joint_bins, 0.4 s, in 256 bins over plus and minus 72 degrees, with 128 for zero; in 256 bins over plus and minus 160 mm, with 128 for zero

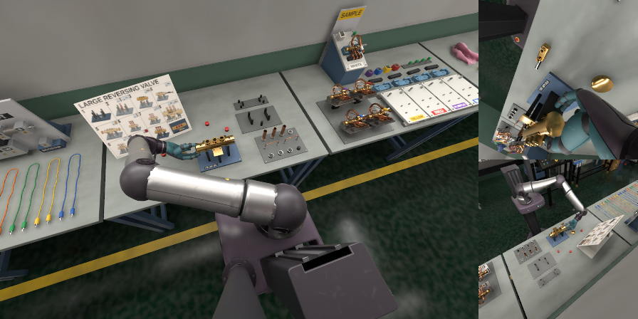R joints -63 82 -41 59 4 83 -50, 469 206 102, -2 -100 -1, 0 1 -100, 60, tips 15 9 124, 24 84 125, 6 85 125, -10 40 66, -21 39 59. Torso joints 813. Base. Camera 3 138 822, 44 -14 -89, -30 -95 0

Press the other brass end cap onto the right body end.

129 129 129 119 129 135 131 160 128 128 128 128 128 128 128 128 128 128 128 128 128 128 128 128 128 128 128
